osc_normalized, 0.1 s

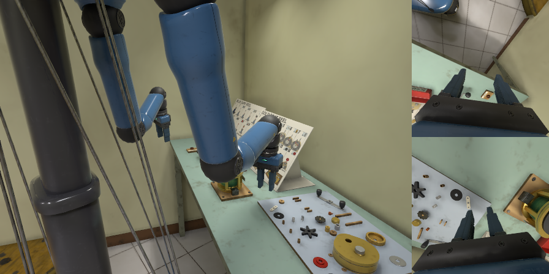R 484 -80 92, 0 1 -100, -29 96 1, 31. L 390 504 163, 11 10 -99, 2 99 10, 64. Base. Camera -166 -581 527, 58 76 -30, 79 -61 -3

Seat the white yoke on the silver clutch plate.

[0.012, -0.072, -0.049, -0.005, -0.011, -0.079, 0.35, 0.000, 0.000, 0.000, 0.000, 0.000, 0.000, -0.37, 0.000, 0.000, 0.000]
